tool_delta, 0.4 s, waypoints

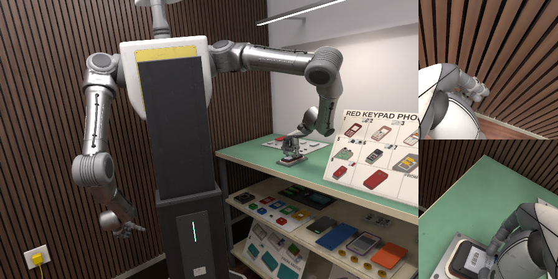R 353 437 1211, -13 99 -8, -51 0 86, 8, tips 17 33 122, 18 69 123, 7 47 80, -11 44 71. L -434 696 1114, 57 65 50, 81 -36 -46, 104, tips 9 10 133, 25 -112 135, 6 -113 135, -11 -113 131. Base. Camera 1319, -3 25 97, 99 11 0

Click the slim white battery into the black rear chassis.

R498500506500500500492t501506500i501494500m500500500r500500500 L500500500500500500500m500500500 B500500500
